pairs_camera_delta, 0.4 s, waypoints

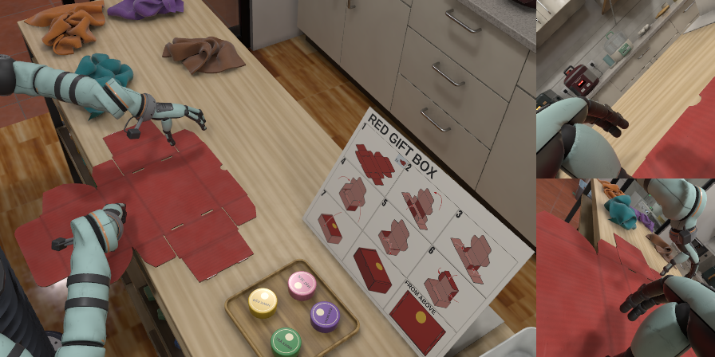R -321 114 1256, -5 55 83, 7 -83 55, 53, tips 12 6 104, 18 72 105, 4 72 105. L -197 -109 1453, 31 61 73, -88 48 -2, 70, tips 12 2 105, 18 -81 105, 3 -81 105. Base. Camera 1897, 0 -68 -74

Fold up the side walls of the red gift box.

R: position x=-92 y=+17 z=-11 rotation rx=-8.2 ry=-5.3 rz=-10.1 grip=+1 thumb thumb_x=+0 thumb_y=+0 thumb_z=+0 index index_x=+0 index_y=+0 index_z=+1 middle middle_x=+0 middle_y=+0 middle_z=+0 | L: position x=+17 y=+28 z=-24 rotation rx=+0.9 ry=-8.5 rz=+3.4 grip=+10 thumb thumb_x=+0 thumb_y=+9 thumb_z=-1 index index_x=+0 index_y=-8 index_z=-1 middle middle_x=+0 middle_y=-9 middle_z=+0 | base forward=+0 left=+0 turn_left=+0.0
